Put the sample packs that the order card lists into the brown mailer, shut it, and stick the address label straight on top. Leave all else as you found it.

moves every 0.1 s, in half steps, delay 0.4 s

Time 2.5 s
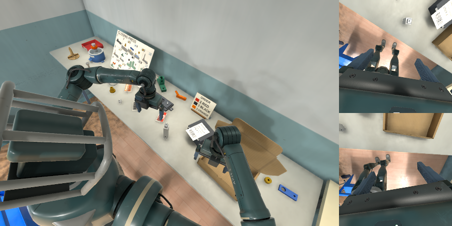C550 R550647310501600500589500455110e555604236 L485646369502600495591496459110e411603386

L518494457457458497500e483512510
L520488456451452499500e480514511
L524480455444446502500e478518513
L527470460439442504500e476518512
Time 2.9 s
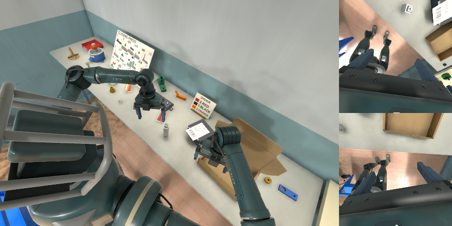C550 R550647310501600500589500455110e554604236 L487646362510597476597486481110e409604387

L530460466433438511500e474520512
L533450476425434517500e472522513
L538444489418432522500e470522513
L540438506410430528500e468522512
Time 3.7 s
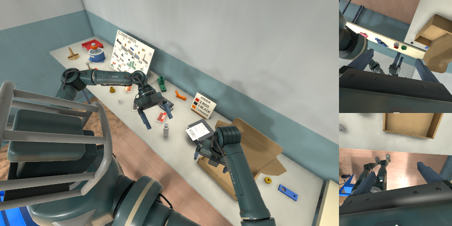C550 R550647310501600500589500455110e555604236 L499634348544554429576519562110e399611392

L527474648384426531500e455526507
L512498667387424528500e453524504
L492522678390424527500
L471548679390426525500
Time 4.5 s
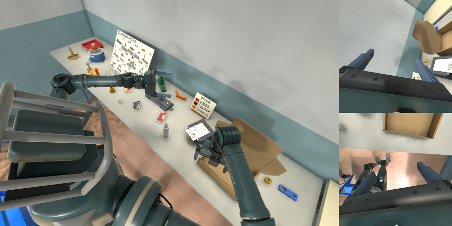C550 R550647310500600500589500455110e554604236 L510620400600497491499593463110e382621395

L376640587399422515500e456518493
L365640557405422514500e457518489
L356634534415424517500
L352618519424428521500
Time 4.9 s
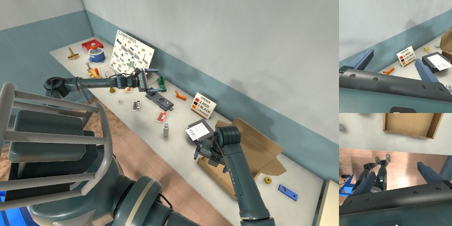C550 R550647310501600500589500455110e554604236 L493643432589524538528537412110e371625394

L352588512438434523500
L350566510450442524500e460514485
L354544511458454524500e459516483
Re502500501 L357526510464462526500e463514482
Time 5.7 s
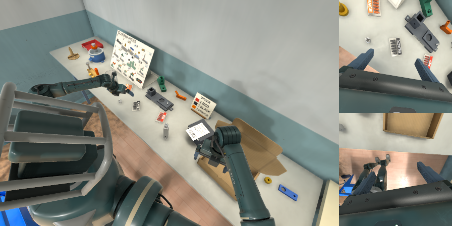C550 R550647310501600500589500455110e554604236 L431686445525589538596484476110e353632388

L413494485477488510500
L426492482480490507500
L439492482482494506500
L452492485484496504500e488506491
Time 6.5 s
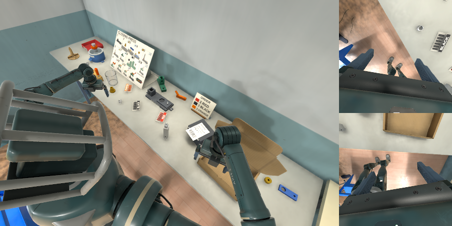C550 R550647310500600500589500455110e555604236 L389685440501600505600499502110e340635380

L500500500
hold
hold
hold
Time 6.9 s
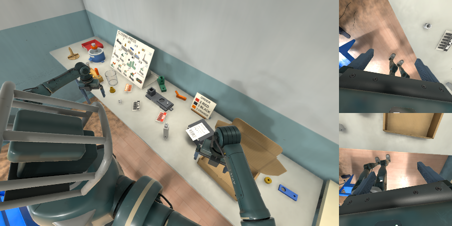C550 R550647310501600500589500455110e555604236 L385684438500600500600500504110e339636379

R498500501501502502500
R492502506505504505500
R484504512508508510500e501504496
R478506519510512515500e499502496
R471506525515516521500e502512494
R462504533518522527500e504518493
R456500540520526532500e504520493
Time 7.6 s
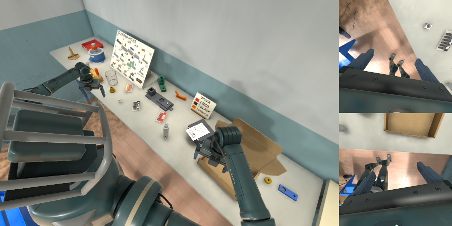C550 R549647310499600501589501454110e555605236 L385684438500600500600500504110e339636379

R451494545521530539500e506524493
R447486550523534547500e506530493
R446478556521538553500e506530491
R445466560519542561500e507534496
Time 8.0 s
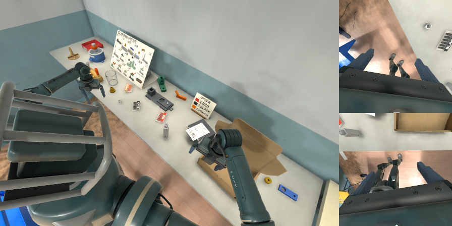C550 R543648316485598513581520445110e555607235 L385684438500600500600500504110e339636379

R446452562517546569500e509540498
R453440566514548578500e509542498
R464428567509548585500
R478420567503548592500
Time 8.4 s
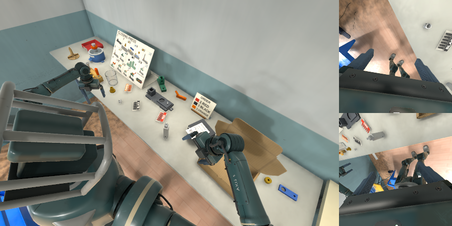C550 R532646327459584535552553433110e556612233 L385684438500600500600500504110e339636379

R493416566498546601500
R510418565494544608500e513544514
R529426563487542612500e512546518
R544436561481538617500e512544524
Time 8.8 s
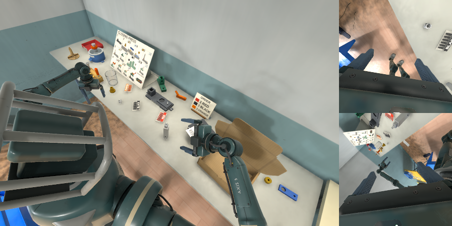C550 R522633340438550560490572431110e558620233 L385684438500600500600500504110e339636379

R554456560476534620500e512540526
R563480560472530623500e513538530
R565506561467528624500
R563530560463526623500
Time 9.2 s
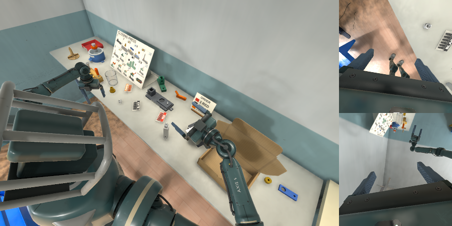C550 R523616354441503581424531443110e560629236 L385684438500600500600500504110e339636379

R554554556461524622500
R542576551458524619500
R528596543453524616500e508522548
R514602533450526611500e508512548
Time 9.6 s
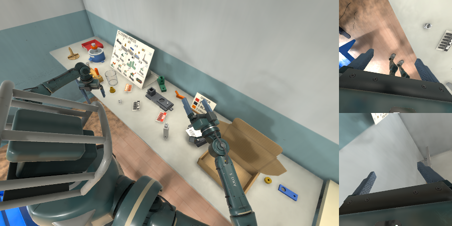C550 R536611367472480594424445466110e563637243 L385685438500600500600500504110e339635379

R501606521449530607500e508504550
R487606509447534600500e507498552
R478598496445536591500e508490550
R470588482445540583500e506486549
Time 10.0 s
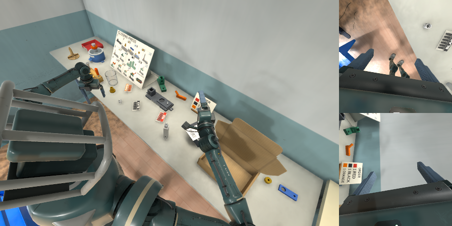C550 R546627378500500600497400500110e565643252 L385684438500600500600500504110e339635379

R465576470444542572500e504484549
R463560461444542562500e502482546
R463548453444542554500e501478544
R463536445445540543500e500476539
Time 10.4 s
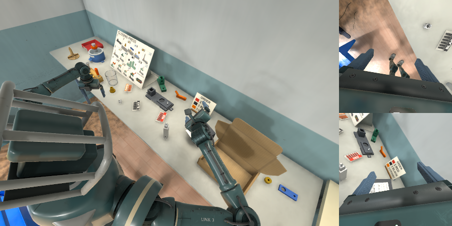C550 R543649381508542590569432526110e566642263 L385684438500600500600500504110e339636379

R465524443448538532500e497476541
R470514442453536523500e497472536
R477506444457534515500e497472528 Le500500500
R481498445460530512500e495474526 Le500502500
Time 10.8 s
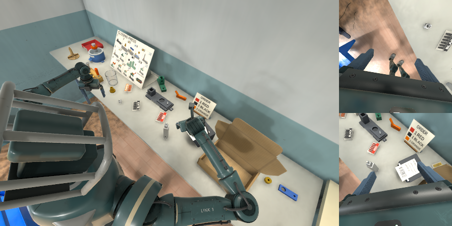C550 R535663372503578563597483516110e566638273 L385684438500600500600500504110e339636379

R484494450465526507500e496478522 Le500504500
R487492455470522504500e495478517
R489492462473518501500
R494490469480514499500
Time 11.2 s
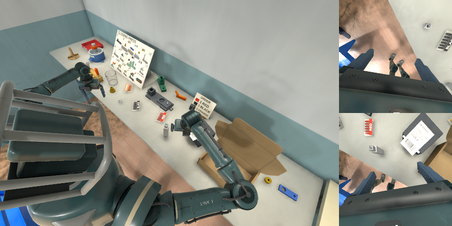C550 R529666360500595531599504490110e566633280 L385684438500600500600500504110e339636379

R497492479486510498500
R497494487490506499500
R498498493494504500500
hold
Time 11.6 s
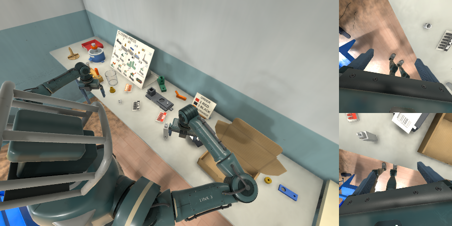C550 R525665350499600508596503473110e565628284 L385684438500600500600500504110e339636379

hold
hold
B503502500
B509508500
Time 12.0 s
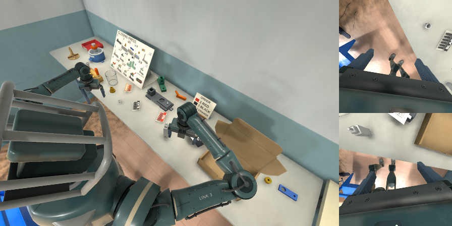C550 R525663347500600501594500467110e564627286 L385684438500600500600500504110e339636379

B516514500
R499500504 B522520499
B528525499
B533530499
B537533499
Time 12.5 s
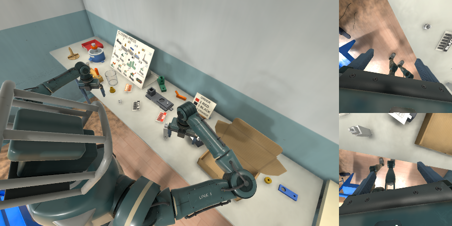C550 R525663347500600500594500467110e564627288 L385684439500600500600500504110e338636381

B539534499
B540535499
B539534499
B537532499
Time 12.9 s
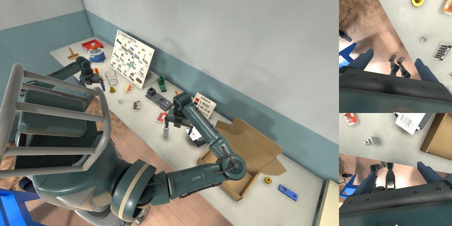C550 R520663363500600500594500467110e560627303 L381684455500600500600500503110e334636396

B533530499
B529526499
B523521499
B517515500
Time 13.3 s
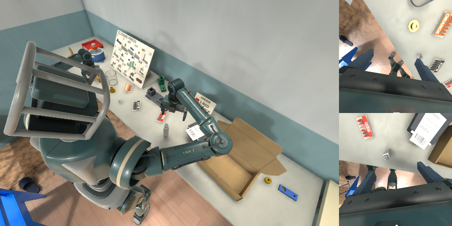C550 R515664385500600500594500466110e554627324 L376684478500600500600500503110e329636419

B510509500
hold
hold
R497514505500500500476 L515504500500500500476 B500500500
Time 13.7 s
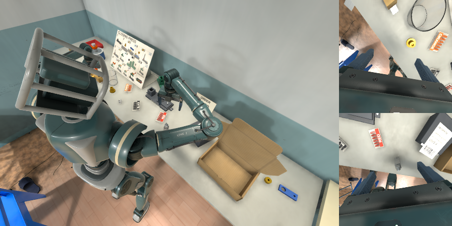C550 R510664402500600500594500466110e549627341 L371685495500600500600500503110e325636436

R492532516 L532514504
R485556531 L553528510
R481574540 L570534510500502500500
R476584543 L582536509
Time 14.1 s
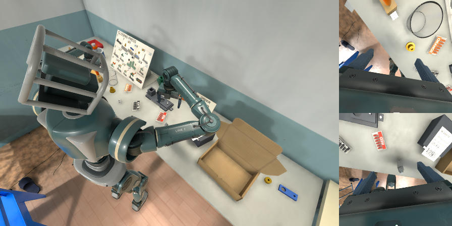C550 R509663405500600500594500466110e549627344 L371684498500600500600500503110e324636439

R476588545502500501500 L586538512
R475590547 L590540513500502500500
R475590547e478536544 L590542511
R476586543e477532541 L590542513502502501500
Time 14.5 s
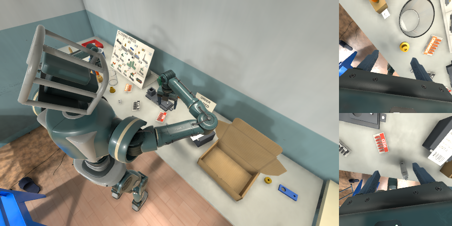C550 R506675411500600499594500466086e547632350 L381689499500600500600500502086e331638444

R479578540 L588540513
R483560533 L584536512
R490540522 L576534510500502500500
R495520511 L558526507
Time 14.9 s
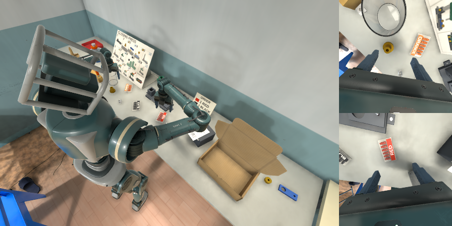C550 R501694421500600500594500466086e543640359 L400698502500600499600500501086e346643450

L538518504
L518508503
L506502502
hold
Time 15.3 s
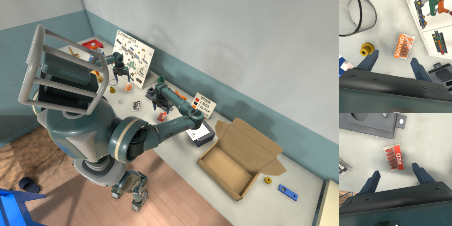C550 R498708428500600500594500466086e538646366 L418706505500600499600500500086e364647454

hold
R500516500500500500497 L500516500500502500497
R500534500 L500534500
R500550500499500502497 L500548500500500500497e505516495
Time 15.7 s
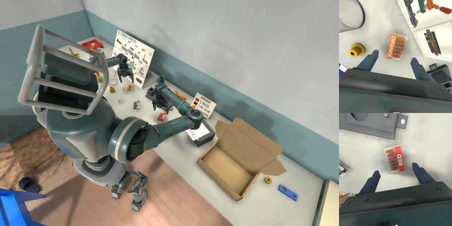C550 R497709428500600500594500466086e538647366 L424709506500600500600500500086e370648454

R499554502499500502497 L500552500e507516496
R499548502 L498548499500500500497
R500538500500500500497 L498538499
R500530500 L500532500
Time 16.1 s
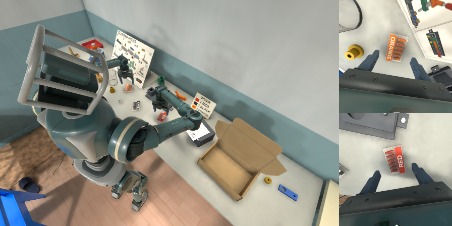C550 R497713428500600500594500466082e538648366 L424713506500600500600500499080e371649453

R501528498 L500528500
R500516500 L500516500
hold
R500500500 L500500500500500500497
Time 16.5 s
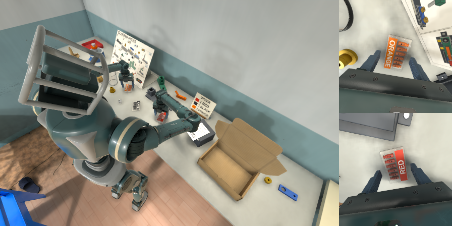C550 R497723428500600500594500466077e536653366 L424723506500600500600500499077e372653452

R500500500500500500497
L500500500500500500497
R500500500500500500497
L500500500500500500497
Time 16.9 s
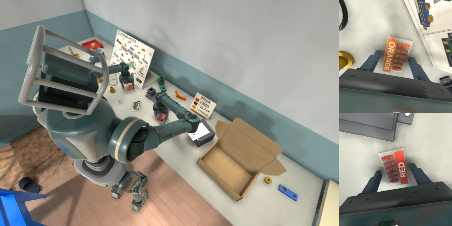C550 R497726428500600500594500466077e536655366 L424726506500600500600500499076e374655452

R500500500500500500497
L500500500500500500497
R500500500500500500497
L500500500500500500497
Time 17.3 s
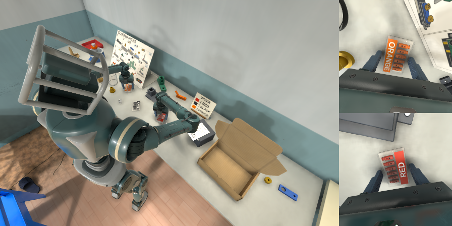C550 R497726428500600500594500466071e536655366 L424726506500600500600500499068e374655452

R500500500500500500497
L500500500500500500497
R500500500500500500497
L500500500500500500497
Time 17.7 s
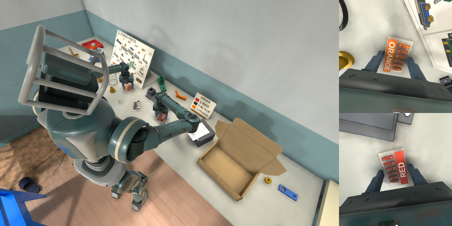C550 R497726428500600500594500466065e536655366 L424726506500600500600500499062e374655452

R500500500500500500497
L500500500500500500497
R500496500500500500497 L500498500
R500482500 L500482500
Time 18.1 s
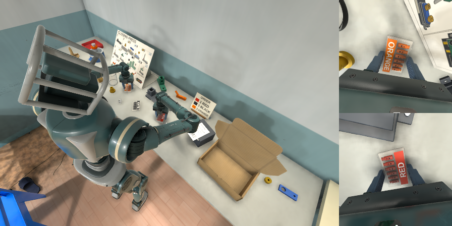C550 R497726428500600500594500466059e536655366 L424726506500600500600500499059e374655452

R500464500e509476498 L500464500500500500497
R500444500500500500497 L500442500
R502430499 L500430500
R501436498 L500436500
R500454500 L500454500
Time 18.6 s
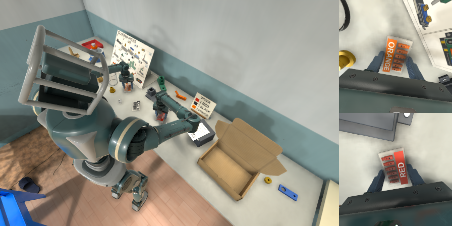C550 R497724428500600500594500466058e536654366 L424723506500600500600500499059e373654452

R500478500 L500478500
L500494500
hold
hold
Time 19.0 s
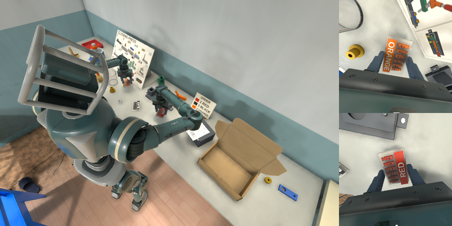C550 R497710428499600500594501466059e538648366 L424710506500600500600500499059e370649453

R515496490501502498500 L495490495500506500500
R533490478 L486476490500512500500
R554484460500502500500 L475458483500520500500e456478501
R568480448500504500500 L466448479500526500500e446470500
R578476440500504500500 L459440475500530500500
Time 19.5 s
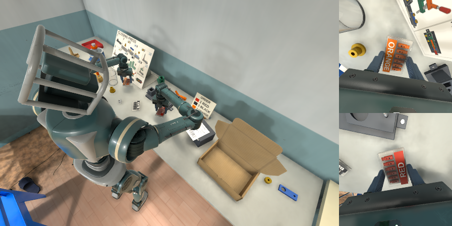C550 R498708428500600500594500466058e538647366 L423708505500600500600500499059e369648454

R583476437500504500500 L458436472498532499500
R585476438500504500500e525474412 L460436473498532499500
R585476438500504500500 L463442476500530500500
R583476435498504499500 L472456482500524500500
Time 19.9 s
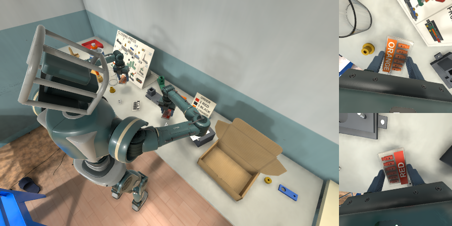C550 R510705419500600500593500464058e544644355 L418699502500600500598500482059e361643454

R582478431498504499500 L482470489498516499500
R581482430500506500500 L491486494
R579484428500506500500 L497496497499502502500
R576486425498504499500
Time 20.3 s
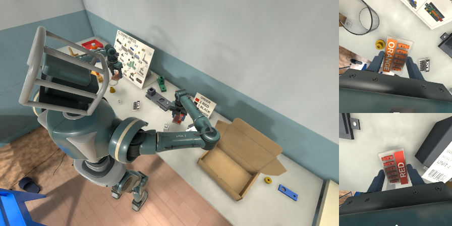C550 R527700407500600501592500461058e550640336 L410687496500600501593500462059e349639452

R572488422498504499500
R571490419500506500500
R568492417500506500500
R567496412500506500500
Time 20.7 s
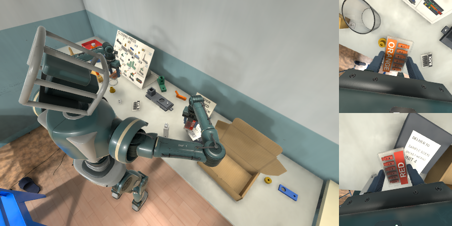C550 R546695389500600501590500457058e550637317 L407683495500600500589500455059e346637451

R564500414498508499500
R564508414498510499500
R564518416500514500500
R563532419500520500500
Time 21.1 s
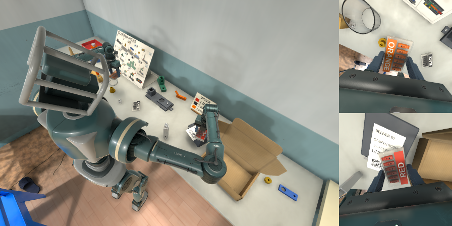C550 R560693374500600501589501454058e546634300 L407683495500600500589500455059e346637451

R561546427500526500500
R554562436500532500500
R547574446498532499500
R533578463499524498500
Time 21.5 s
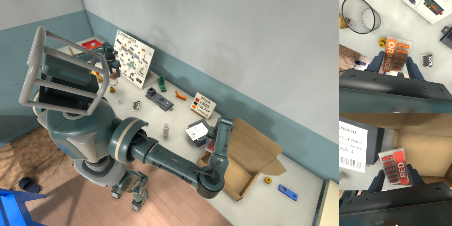C550 R576696353499600501584501446058e541631288 L407683495500600500589500455059e346637451

R518576480501514498500
R506560493
R500546500
R499534502
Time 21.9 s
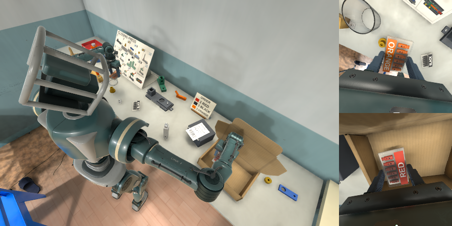C550 R586708340499600500572501431058e540631286 L407683495500600500589500455059e346637451

R500526500
R501516498
hold
hold
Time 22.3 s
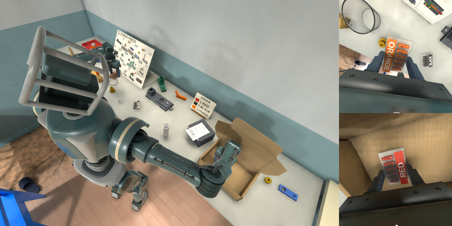C550 R588722338500600500568500426058e542632290 L407683495500600500589500455059e346637451

R500502500500500500512
hold
hold
hold
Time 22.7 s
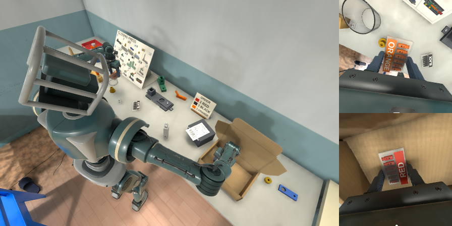C550 R588725338500600500568500426058e542633291 L407683495500600500589500455059e346637451

R499488502
R499472502
R499446502500496500515
R497422503500488500500
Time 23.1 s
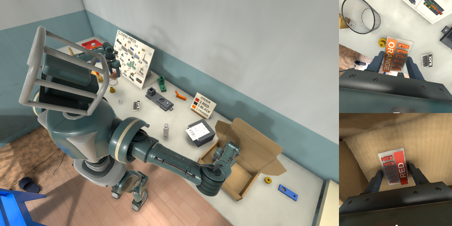C550 R588725338500600500567500426070e543633291 L407683495500600500589500455059e347637451

R492416506500482500500
R489426510500480500500
R477442525500478500500
R457456545499478502500
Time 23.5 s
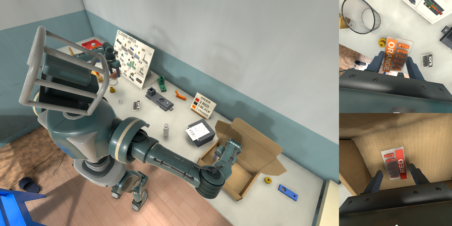C550 R588717338500600500569500428075e541632289 L407683495500600500589500455059e347637451

R440468561499480502500
R429478572500482500500
R426486578500484500500
R423492579500484500500
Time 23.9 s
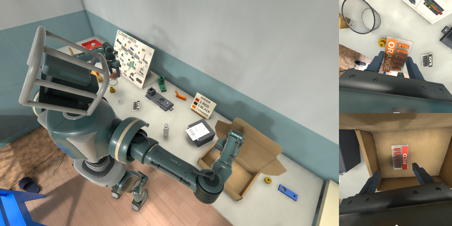C550 R585703341500600501578500438085e539629285 L407683495500600500589500455059e347637451

R423496579500486500500
R423498579500486500500
R422502577499488502500e527512561
R422502577499488502500e524508566 Le499492502
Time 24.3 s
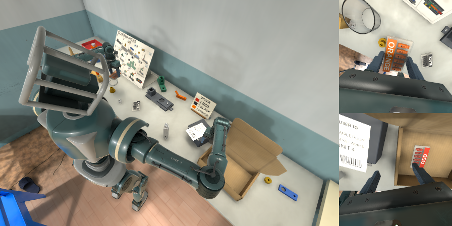C550 R569697358500600500587500451085e541630288 L407683495500600500589500455059e347637451

R420502576502488501500e524508575
R420504574502488501500
R420504574500488500500
R417506571500486500500
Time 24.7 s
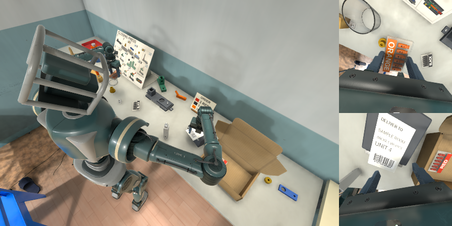C550 R552697375500600500591500459085e546634299 L407683495500600500589500455059e346637451

R415508571500488500500
R416508569499488502500
R416508569501488502500e490514599
R416508569502488501500e485512597
